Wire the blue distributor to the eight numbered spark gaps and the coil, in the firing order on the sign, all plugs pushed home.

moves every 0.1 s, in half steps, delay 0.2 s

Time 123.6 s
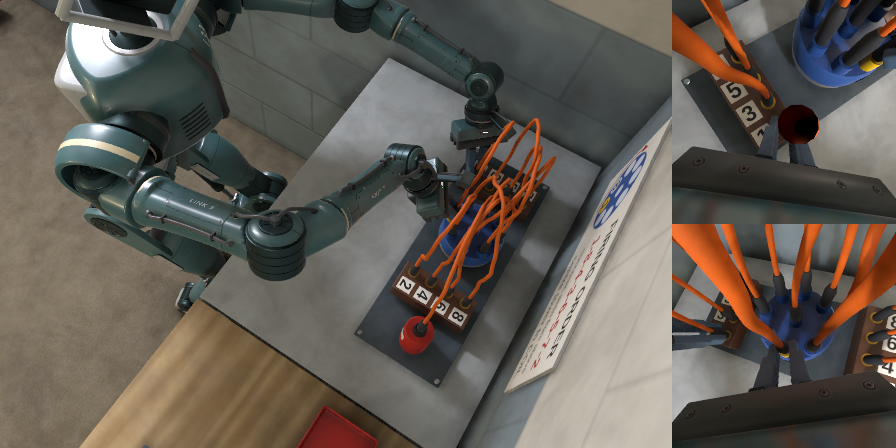C565 R570755378559581496494500400014e485689330 L586767407509589455402500479014e517710470

hold
hold
hold
hold
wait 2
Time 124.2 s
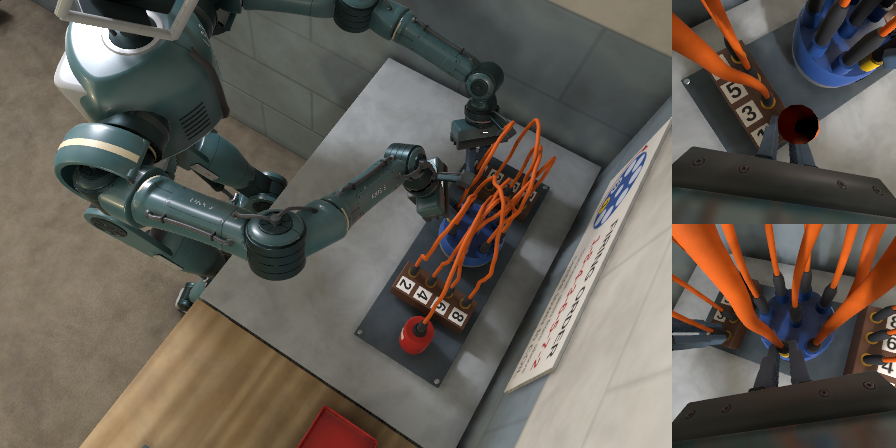C565 R570755378559581496494500400014e485689330 L586767407510589455402500479014e517710470

hold
hold
R500498500500500500510 L500498500500500500510
R500498500500500500508 L500498500500500500508
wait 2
R498502499
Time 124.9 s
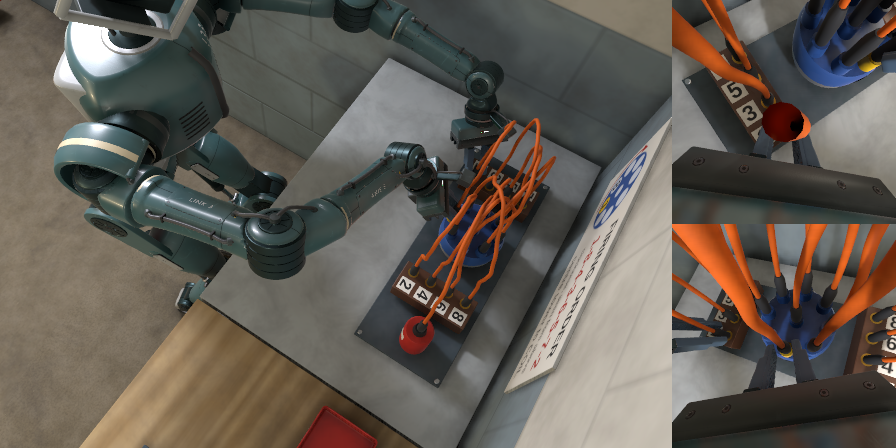C565 R570754378559581496494500400022e485689330 L586767407510589455402500479022e517710470

R497498500 L499498502498500499500
R494490501 L499492504496500499500
R492478501 L498480509491500498500
R486466502 L497470518487500497500
R472456504 L492458529484500498500
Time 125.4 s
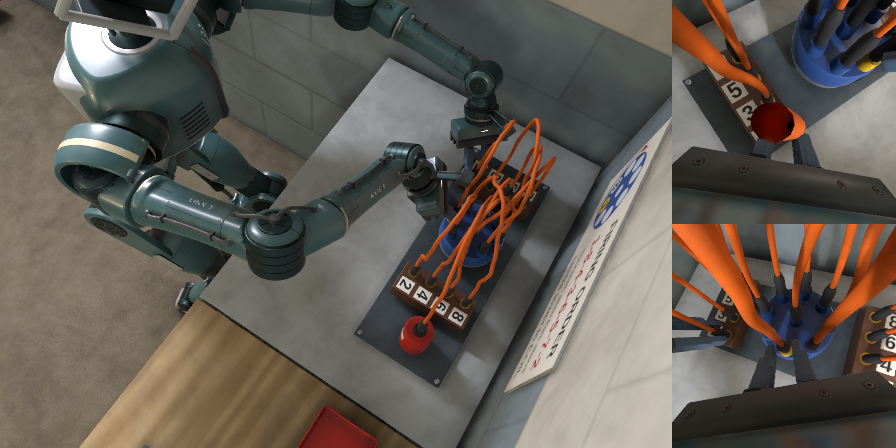C565 R569753378559581496494499400022e484688329 L586766407510588453402500479022e517710474

R456450501 L490452543484500498500
R438448498e467456467 L484450551488500499500
R428454492 L478456554494500498500
R426466488 L475466546
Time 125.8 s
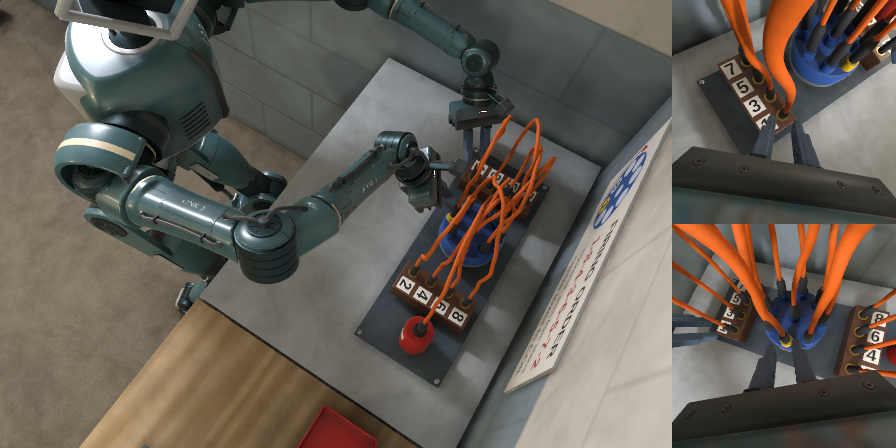C565 R561743378559581496494500400022e479681324 L584757415512582444402500479022e516708490

R431476485 L477476536
R450484486 L483484522
R469492491 L489492511
R488498496 L495498504
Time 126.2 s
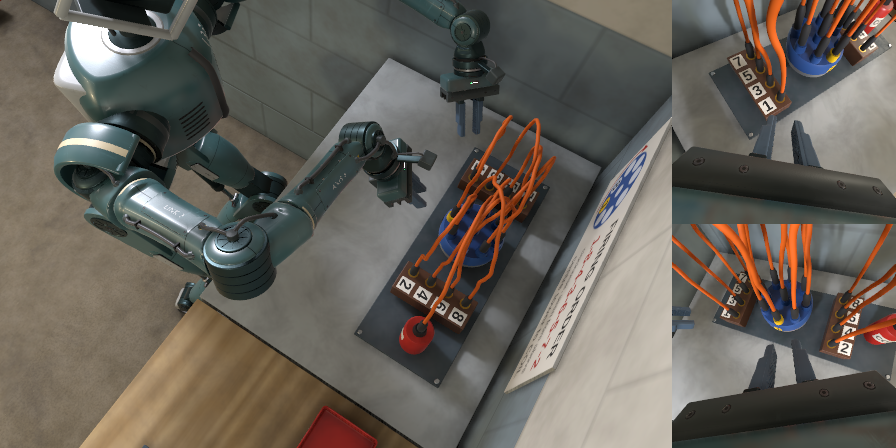C565 R546736375559581496494499400022e472676316 L579750423513581443402501479022e513705501

R497500498
hold
hold
R494498495500498500540 L491498495499500502540e502492501
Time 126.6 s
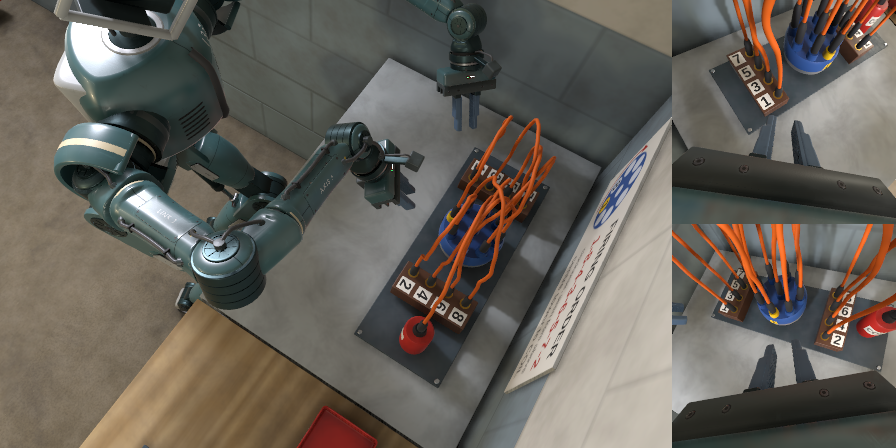C565 R544735374559581496494500400022e471676315 L578749424513581443402501479022e512705502

R483496489500498500540 L480496490499500502540
R466490479500500500540e471488475 L466488479500500500540
R452484471500502500540 L455484470500500500540
R446482466500500500540 L447482467500500500540
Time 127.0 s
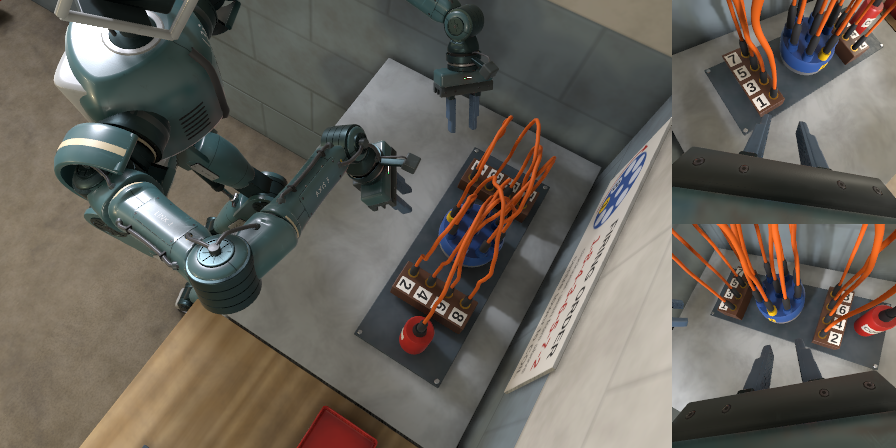C565 R540734372559581497495499400040e467675312 L574748422512581443402500479045e512704504

R449484468500500500540 L449484468500500500540
R461488475500500500540 L458488475500500500540
R475492486500500500540 L474494485500500500538
R489498494500500500534
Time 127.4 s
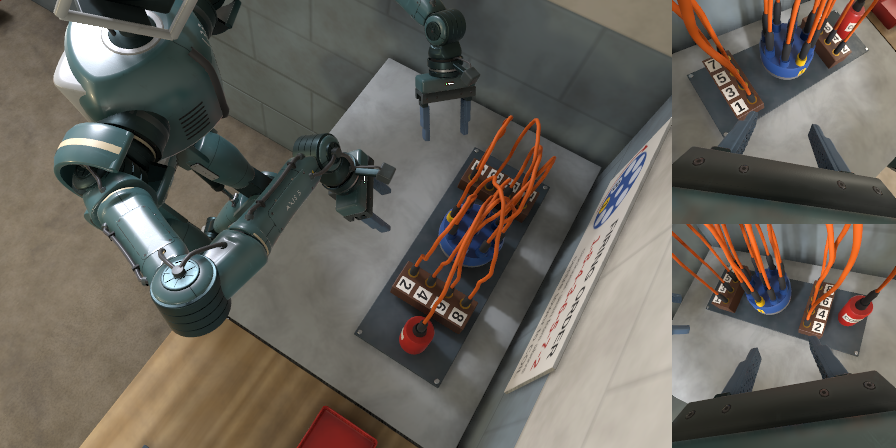C565 R530731365559580496495500400076e458674304 L564745415513581443402500479081e511701506

L497498498
R500500500
hold
hold
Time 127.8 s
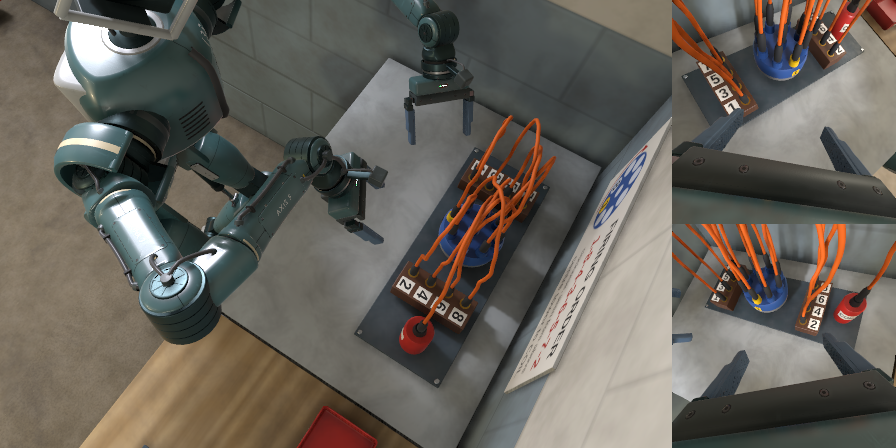C565 R528731364559580496495500400110e457674303 L562744414513581443402500479110e511701506

hold
hold
hold
hold
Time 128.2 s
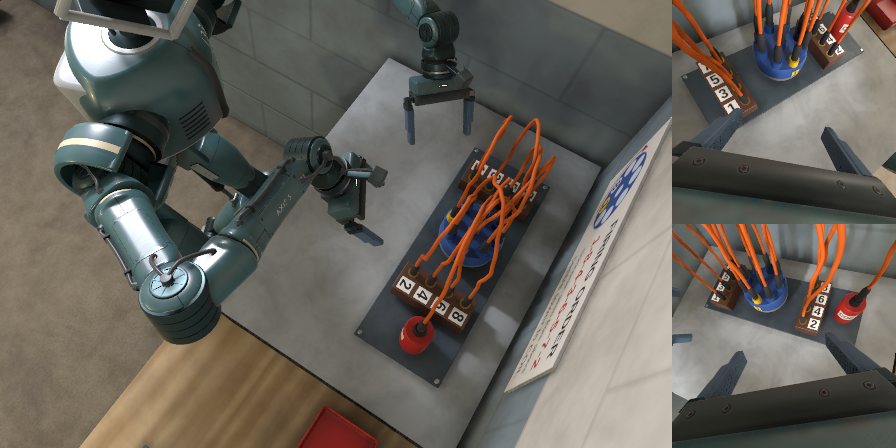C565 R528731364559580496495500400110e457674303 L562744414513581443402500479110e511701506

hold
hold
hold
hold
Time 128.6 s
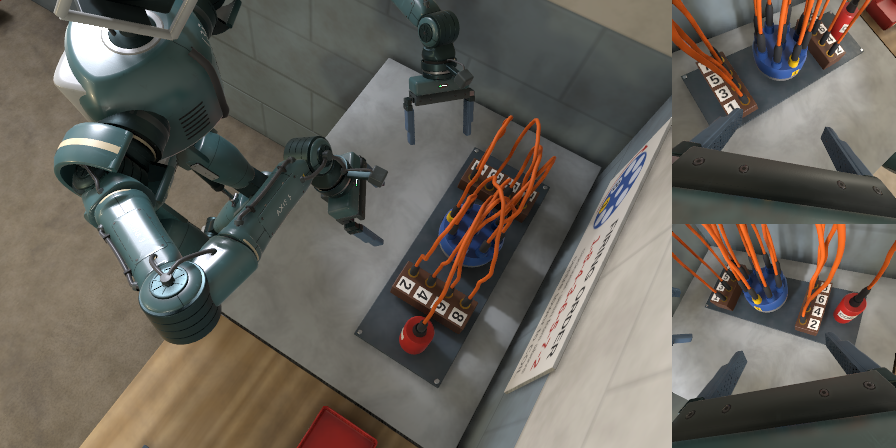C565 R528731364559580496495500400110e457674303 L562744414513581443402500479110e511701506

done
